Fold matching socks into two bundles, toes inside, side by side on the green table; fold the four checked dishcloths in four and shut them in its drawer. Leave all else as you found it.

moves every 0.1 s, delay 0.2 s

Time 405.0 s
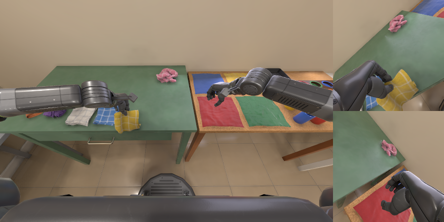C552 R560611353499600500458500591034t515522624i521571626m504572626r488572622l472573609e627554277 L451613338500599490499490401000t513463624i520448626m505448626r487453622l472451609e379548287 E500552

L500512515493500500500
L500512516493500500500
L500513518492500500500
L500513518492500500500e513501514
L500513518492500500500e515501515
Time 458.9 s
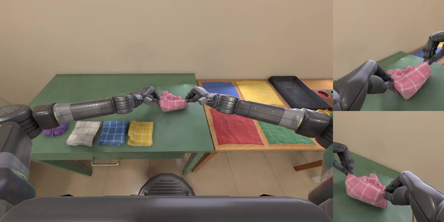C552 R530619359453585523484467593000t515542625i521553626m504549625r488547622l472549609e621570283 L487619360546586522483533407000t514457625i521446627m504451625r488454621l472451609e389574293 E500552

R500514485 L499514485e497510492
R500514485 L499514485
R500513487 L499513486
R499511488 L500512489
R499507492 L500507493
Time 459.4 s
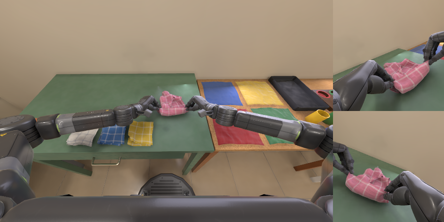C552 R530627352453585523484466593000t515542625i521553626m504549625r488547622l472549609e622576278 L487627352547585523484534407000t514457625i521446627m504451625r488454621l472451609e388579289 E500552

hold
hold
hold
hold
hold
L500500500
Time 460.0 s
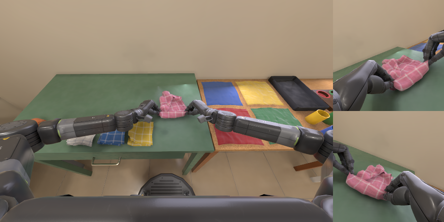C552 R529630350453585523484466593000t515542625i521553626m504549625r488547622l472549609e622578277 L487630350547585523484534407000t514457625i521446627m504451625r488454621l472451609e388581288 E500552

hold
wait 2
L499497500499500502500t504473487i498518492m501506496r500497501l500498501
L498495500497499504500t502491495i499503498m500494499r500492501l498490501
L497493500496499505500t501513499i500490499m500485500r499483501l499478501
L496493499496499505500t501518500i501485498m501480501r500481500l501481500
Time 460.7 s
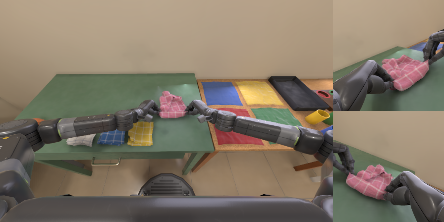C552 R529630350453585523484466593000t515542625i521553626m504549625r488547622l472549609e622578277 L487629350544587521483531406000t514456624i521444627m503447625r487448622l471445610e389579290 E500552

L495491498495499506500t501524500i500484498m501485500r501487500
L494490498494499507500t500514500i500490499m500491500r501491499l502494499
L494490499494499507500t500506500i500497500r500495500
L495490499495499507500
L495489499495498507500i500501501
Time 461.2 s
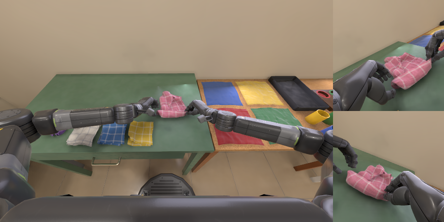C552 R529630350453585523484466593000t515542625i521553626m504549625r488547622l472549609e622578277 L484625350534593514482521404035t515479624i521428625m504429625r488429622l473427610e389572294 E500552

L495490499495499507500t500499500
L496491499496499507500
L496491500496499507500e505484509
L497491499497499506500
L497492500498500505500
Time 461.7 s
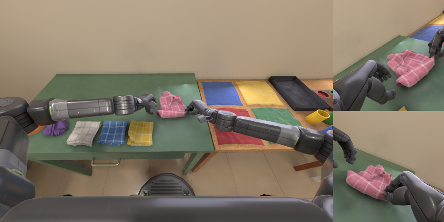C552 R529630350453585523484466593000t515542625i521553626m504549625r488547622l472549609e622578277 L481621350522597507482511402034t515478624i521429626m504428625r488429622l473427609e391564298 E500552

L499495499498500503500
hold
hold
hold
R499492501501500499500 L497497499502502500500
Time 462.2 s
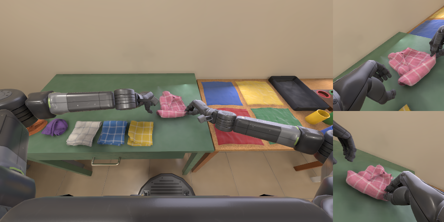C552 R529630350453585523484466593000t515542625i521553626m504549625r488547622l472549609e622578277 L481620349519598505482508402034t515478624i521429626m504428625r488429622l473427609e392561300 E500552

R498485504501500498500 L494494499503503500500
R496481506501500497500 L492492499503503500500
R495480506501500497500 L492492499503504500500
R495478505501499497500e499485510 L492491498503504500500
R496477505502499497500e499484510 L492491498504504500500
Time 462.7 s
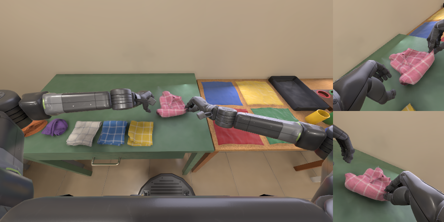C552 R528622352456587525483465592000t515542625i521553626m504549625r488547622l472549609e621574280 L478617349519598508477513404034t515478624i521429626m504428625r488429622l473427609e389560297 E500552

R495475506502499497500 L491490498504505500500
R494475506502498497500 L490491499504505500500
R494473506502498497500 L490490499504505500500
R494473504502498497500 L490490499504505500500
R493471503502498497500 L490490498505506499500
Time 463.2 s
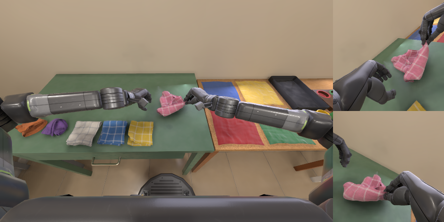C552 R526611356460588526479463591000t515542625i521553626m504549625r488547622l472549609e620566285 L474613349519597513470518406034t515478624i521429626m504428625r488429622l473427609e384558292 E500552

R492471503503497497500 L490490498505506499500
R492470503503496498500e497481508 L490490498505506499500
R492470502502496498500 L490490499505507499500
R492469502502495497500 L489490499505507498500
R491468502503494497500 L489490499505507498500
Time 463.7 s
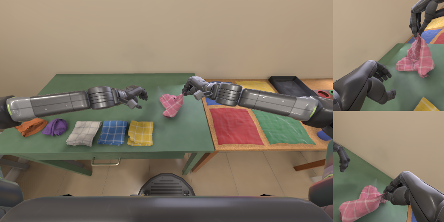C552 R523597358463589528472461588000t515542625i521553626m504549625r488547622l472549609e619558289 L469608349522596519460527412034t515478624i521429626m504428625r488429622l473427609e378555285 E500552

R491469503503494497500 L489490498505507498500
R491469503503494497500 L490490498505507498500
R491469502503493497500 L490491499505506498500
R491469501503493498500e494477505 L490491499505506498500
R492469501503493498500 L491492499505507499500
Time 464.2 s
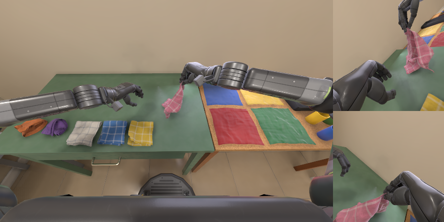C552 R518581359465589528460459582000t514542625i521553626m504550625r488547622l472549609e617548292 L464603349528593524451536420034t515478624i521429626m504428625r488429622l473427609e373553277 E500552

R492469502503492498500 L491491499505507499500
R492470501503492499500 L492492499504506499500
R492470500504492499500 L492493499504506499500
R493470500504492499500 L492493498504506499500
R493472500504493499500 L493493498504505499500e497485495
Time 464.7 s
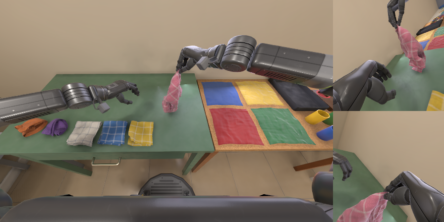C552 R514567360464589528448456573000t514542625i521553626m504550625r488547622l472549609e615538294 L459600349533590528443543430034t515478624i521429626m504428625r488429622l473427609e370550271 E500552

R493473500504493499500e497493502 L494494498503505500500e500481497
R493474499504492499500e495486501 L495494499503505500500
R494475499504492499500e495484500 L498495499503506499500
R494476499504492499500 L496494500504505500500
R494477498504492499500 L492493501504503501500e507470502
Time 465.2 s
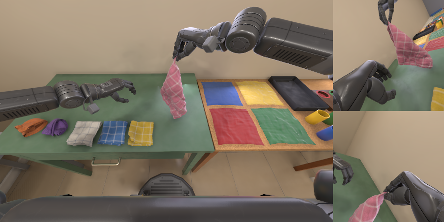C552 R510553361462588529438452563000t514542625i521553626m504550625r488547622l472549609e612531294 L457597349537588530438548438034t515478624i521429626m504428625r488429622l473427609e370539271 E500552

R495478498504493500500 L493495499502503501500e501490497
R495480498503493500500 L495497498502503500500e499499497
R496483498503494499500 L496497498502503500500e498500496
R498489499502496499500 Le499501498
L500499499
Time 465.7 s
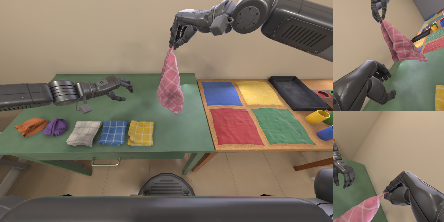C552 R506543360459587529430450550000t514543625i521553626m504550625r488547622l472549609e610529296 L453595349539586533434551445034t515478624i521429626m504428625r488429622l473427609e372531270 E500552

R501498499
hold
hold
hold
hold
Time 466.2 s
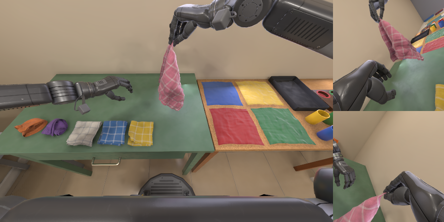C552 R506542360459587529429450550000t514543625i521553626m504550625r488547622l472549609e609528296 L453595349539586533434551445034t515478624i521429626m504428625r488429622l473427609e371531270 E500552

hold
hold
R502499499 L502498498
hold
hold
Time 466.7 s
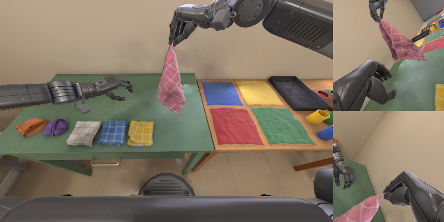C552 R506542360459587529429450550000t514543625i521553626m504550625r488547622l472549609e610529296 L453595349539586532434551445034t515478624i521429626m504428625r488429622l473427609e371531270 E500552

hold
hold
hold
hold
hold
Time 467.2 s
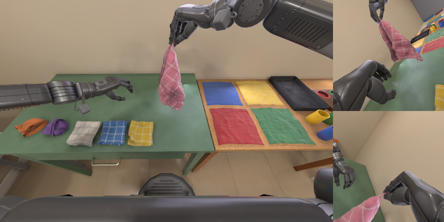C552 R507542360459587529429450550000t514543625i521553626m504550625r488547622l472549609e610529296 L453595349539586533434551445034t515478624i521429626m504428625r488429622l473427609e371531270 E500552

hold
hold
hold
hold
hold
